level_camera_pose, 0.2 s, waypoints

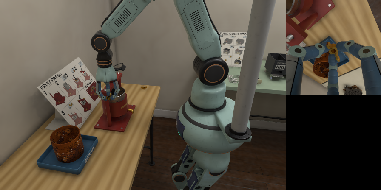R -165 462 764, -1 100 0, 17 0 -98, 13, tips 0 -15 145, 14 7 146, -12 6 145. Base. Camera 1506, -1 51 86, 100 2 0
R459615441499600500517500402013t500500500i500500500m500500500 B500500500

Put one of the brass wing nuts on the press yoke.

R455609449500600500515500401000t500505497i490495495m509496496
